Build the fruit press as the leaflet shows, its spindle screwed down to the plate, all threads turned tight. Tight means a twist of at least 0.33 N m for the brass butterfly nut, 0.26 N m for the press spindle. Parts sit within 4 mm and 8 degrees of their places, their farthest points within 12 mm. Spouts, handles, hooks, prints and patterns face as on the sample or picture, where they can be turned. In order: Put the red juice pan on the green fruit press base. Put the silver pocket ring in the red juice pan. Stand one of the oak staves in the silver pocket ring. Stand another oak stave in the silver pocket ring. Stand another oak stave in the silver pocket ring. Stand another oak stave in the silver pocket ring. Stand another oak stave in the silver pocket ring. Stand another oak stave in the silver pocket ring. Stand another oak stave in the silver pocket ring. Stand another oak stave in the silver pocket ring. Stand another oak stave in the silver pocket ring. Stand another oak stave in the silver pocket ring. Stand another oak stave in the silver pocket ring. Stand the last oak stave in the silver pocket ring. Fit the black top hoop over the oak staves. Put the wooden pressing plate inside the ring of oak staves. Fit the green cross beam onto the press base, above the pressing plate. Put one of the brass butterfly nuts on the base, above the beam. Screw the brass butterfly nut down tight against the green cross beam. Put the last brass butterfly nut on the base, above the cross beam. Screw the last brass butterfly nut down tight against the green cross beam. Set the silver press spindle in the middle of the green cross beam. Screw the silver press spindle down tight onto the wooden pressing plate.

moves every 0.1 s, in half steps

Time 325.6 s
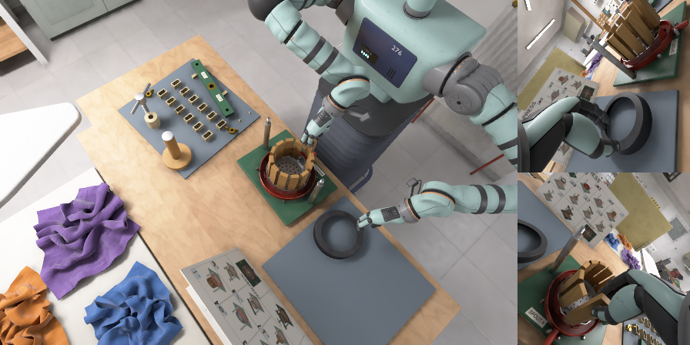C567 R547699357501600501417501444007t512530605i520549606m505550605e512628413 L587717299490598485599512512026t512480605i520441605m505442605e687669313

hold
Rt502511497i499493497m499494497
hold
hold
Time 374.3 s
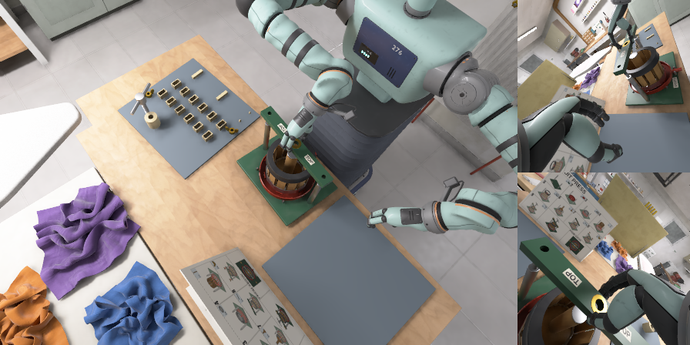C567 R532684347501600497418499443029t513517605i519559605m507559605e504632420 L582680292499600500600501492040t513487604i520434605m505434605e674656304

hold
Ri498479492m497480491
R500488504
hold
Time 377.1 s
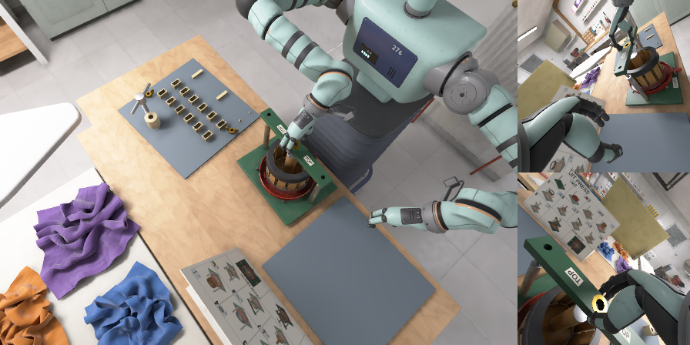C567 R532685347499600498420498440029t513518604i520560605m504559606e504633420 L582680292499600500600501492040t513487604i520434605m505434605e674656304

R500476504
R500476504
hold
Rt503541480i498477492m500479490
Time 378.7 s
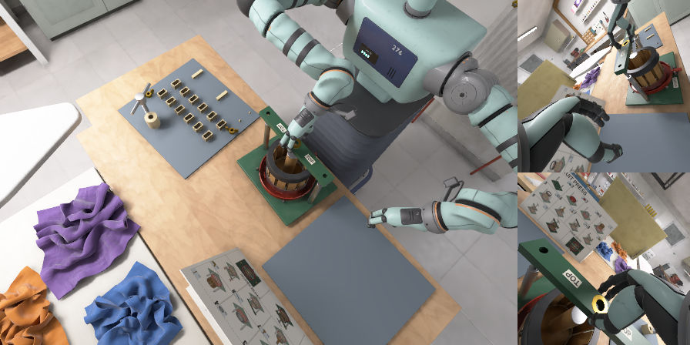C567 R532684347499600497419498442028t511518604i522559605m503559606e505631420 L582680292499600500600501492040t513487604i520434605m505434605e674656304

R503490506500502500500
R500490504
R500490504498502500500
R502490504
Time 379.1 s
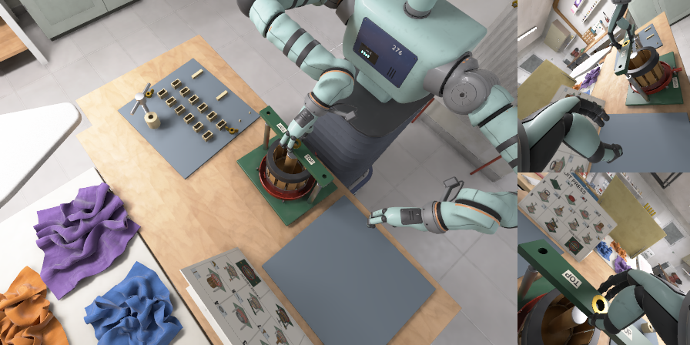C567 R532684347499600497418497443028t511518604i522559605m503559606e505631420 L582680292499600500600501492040t513487604i520434605m505434605e674656304

R502490504t506541480m501478489
hold
hold
hold
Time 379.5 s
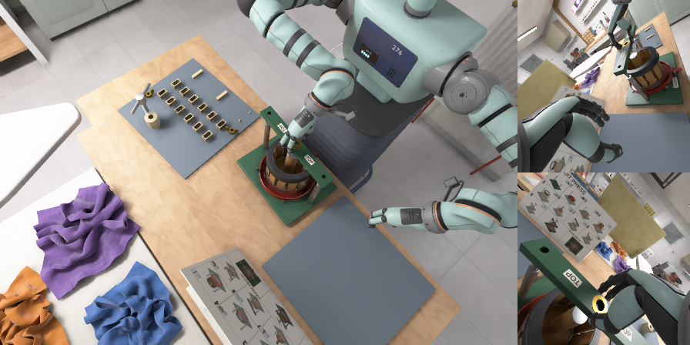C567 R533684347499600497418497443028t512518604i522559605m503559606e505631420 L582680292499600500600501492040t513487604i520434605m505434605e674656304

hold
hold
Rt506541480i495477491
hold
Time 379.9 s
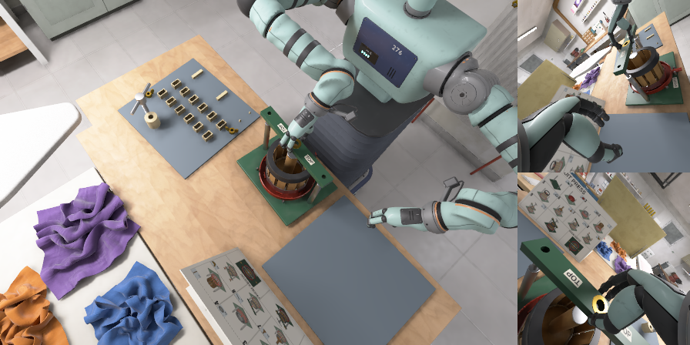C567 R533684347499600497418497443029t512518604i519559605m502559606e505631420 L582680292499600500600501492040t513487604i520434605m505434605e674656304

hold
hold
R503490506
hold
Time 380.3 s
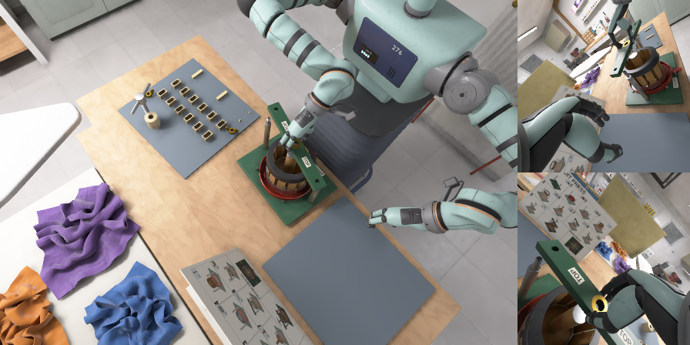C567 R533684347499600497418497443028t515518604i516559605m501557605e505631420 L582680292499600500600501492040t513487604i520434605m505434605e674656304

R500492504t501542480i501477492m503480491
hold
R500490504498500500500
R502490504
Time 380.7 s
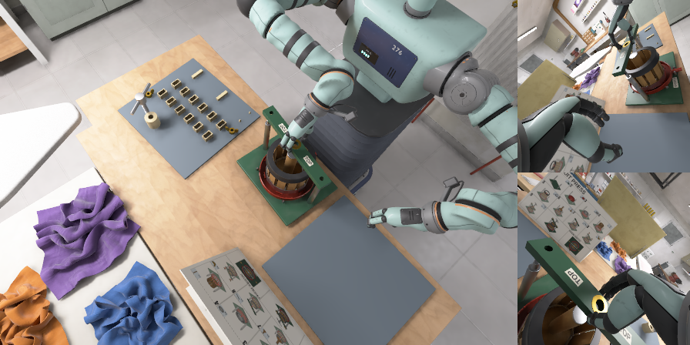C567 R532685347499600496418497443029t513518604i518559605m505559606e505632420 L582680292499600500600501492040t513487604i520434605m505434605e674656304

hold
R503494506
R500496504
R500500504
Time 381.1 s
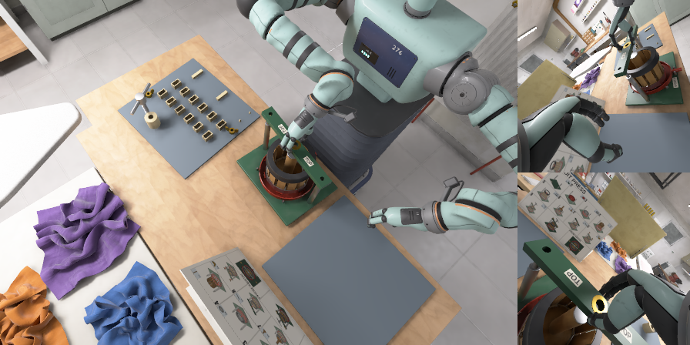C567 R532686347499600496418497443029t512518604i518559605m505559606e505632420 L582680292499600500600501492040t513487604i520434605m505434605e674656304

R502500504
R503504506t503541481m500479490
R500508504500498498500
R500488504500500500500
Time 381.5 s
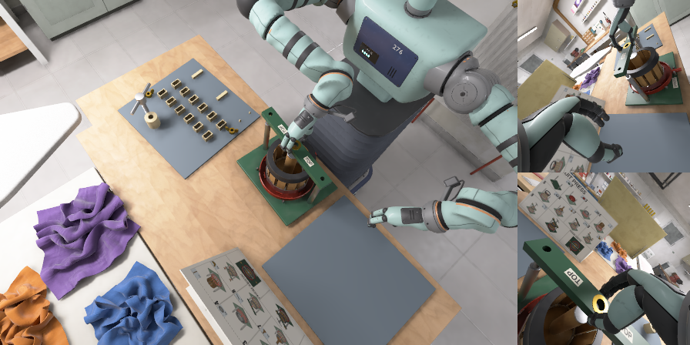C567 R533686347499600495418497443028t512518604i518559605m506559605e504633420 L582680292499600500600501492040t513487604i520434605m505434605e674656304

hold
hold
hold
hold
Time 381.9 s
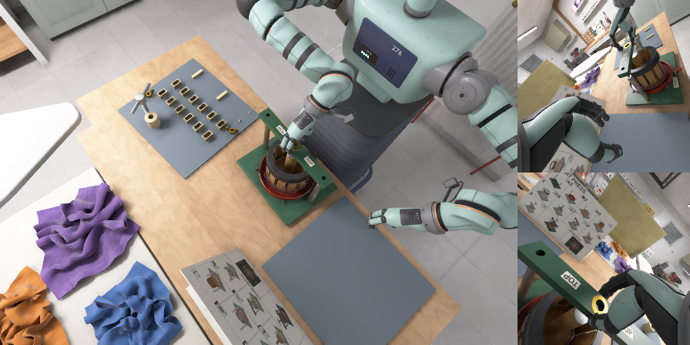C567 R532686347499600496418497443029t511517604i519558605m507559606e505632420 L582680292499600500600501492040t513487604i520434605m505434605e674656304

hold
R503484506500498498500
R502480504
R500476504t505542480m498480490
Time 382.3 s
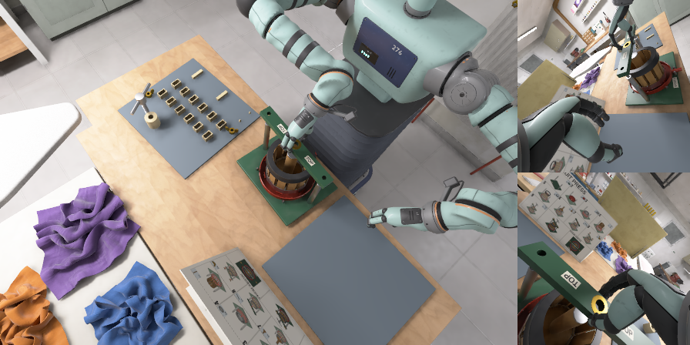C567 R533685347500600496418497442029t511517604i519558605m507559606e504632420 L582680292499600500600501492040t513487604i520434605m505434605e674656304

R500476504
hold
R503486506
hold
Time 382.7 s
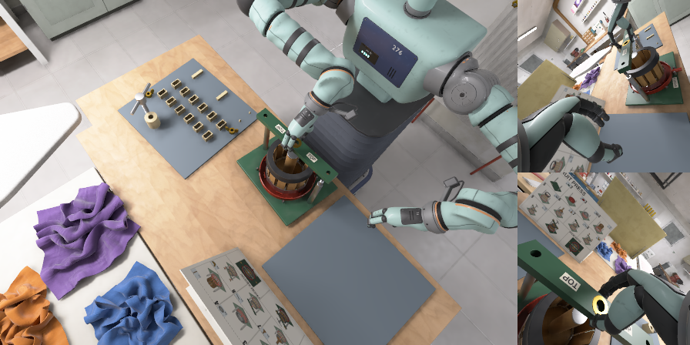C567 R533683347500600496418497442028t508518604i519558605m508560605e505631420 L582680292499600500600501492040t513487604i520434605m505434605e674656304

R500488504t509541480i498479492m496479490
hold
hold
hold
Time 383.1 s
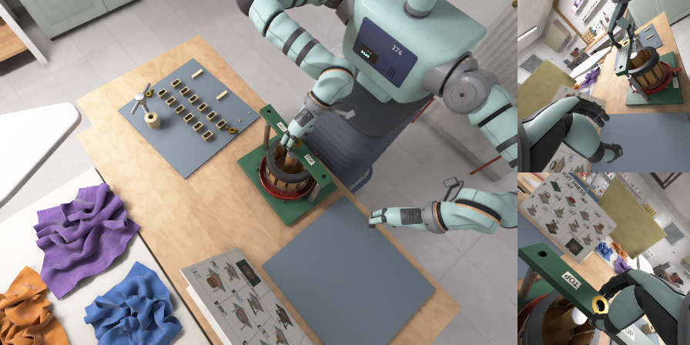C567 R533683347500600496418497442029t511517604i518559605m504559605e504631420 L582680292499600500600501492040t513487604i520434605m505434605e674656304

hold
hold
L490498515506490499500t500505500i500495500m500495500
L477500525514480500500t500511500i500489500m500489500
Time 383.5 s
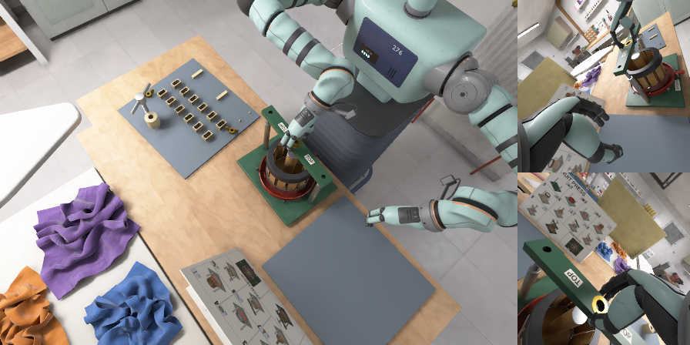C567 R533683347500600496418497442029t512517604i518559605m504559605e504631420 L580680294499600504600501498045t512489604i520432605m505432605e673656303

R500490504498500500500 L469500530518474500500t500513500i500487500m500487500
L466500534518472502500
L466502534519472504500
L468502534521472504500
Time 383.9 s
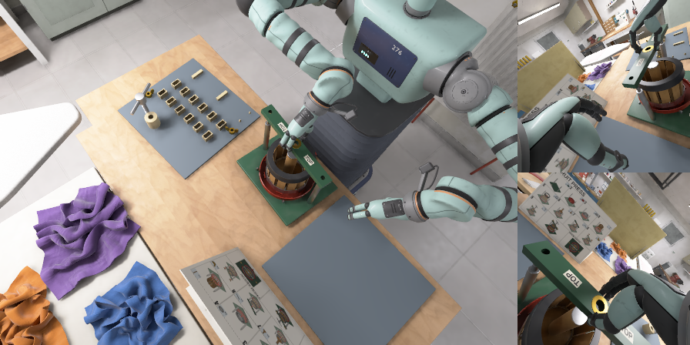C567 R532684347500600495418497442029t512517604i518559605m504559605e504631420 L573681299497599516599501516066t512500604i520421605m505421605e669656301

R505488506498500498500 L468502534521472506500
L468502534519472506500
L468502534519472506500
R500490504 L468502536517470508500
